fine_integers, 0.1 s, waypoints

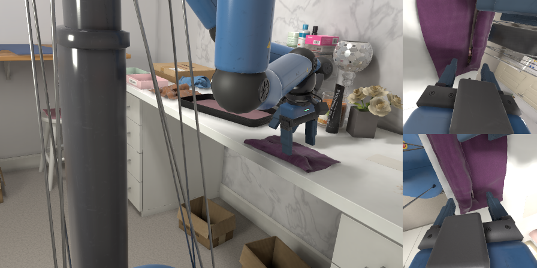R 405 -76 800, 18 0 -98, 98 1 18, 75. L 444 40 801, -60 -1 -80, -80 -1 60, 58. Base. Camera -302 -709 1126, 50 80 -32, 86 -51 6
40523,-7588,79958,21156,21415,1872,7509,44352,3951,80107,18588,-18441,-6113,5791,0,0,0

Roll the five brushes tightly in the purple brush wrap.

40564,-7597,79999,21188,21459,1804,7567,43558,3957,80389,19663,-19517,-4624,5977,-7,-82,0
